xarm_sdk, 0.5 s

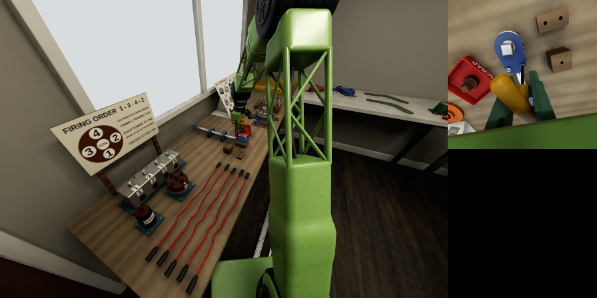R 783 48 110, 0 0 -100, -83 55 0, 24. Base. Head -4 40. Camera 25 189 605, 77 -6 -64, -7 -100 0
arm.set_servo_cartesian([782.7, 48.4, 110.0, -179.8, 0.0, -123.4])
arm.set_gripper_position(198)
base.move(0.0, 0.0, 0.0)
head.move(-4.1, 39.7)

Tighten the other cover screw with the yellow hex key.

arm.set_servo_cartesian([783.8, 47.3, 128.3, -179.8, -0.1, -98.1])
arm.set_gripper_position(4)
